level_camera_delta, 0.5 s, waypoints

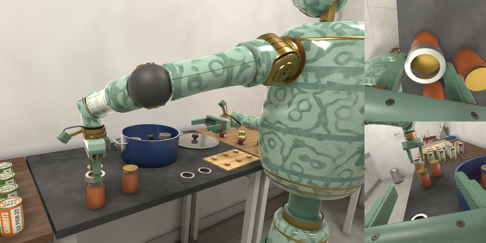R 98 286 1075, -81 1 -59, -59 0 81, 90. L -246 369 739, 1 100 0, -45 0 89, 57. Base. Camera 479, 1 25 97, 100 -6 0

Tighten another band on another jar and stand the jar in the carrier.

R500500500500499500500 L500512500500500500490 B500500500
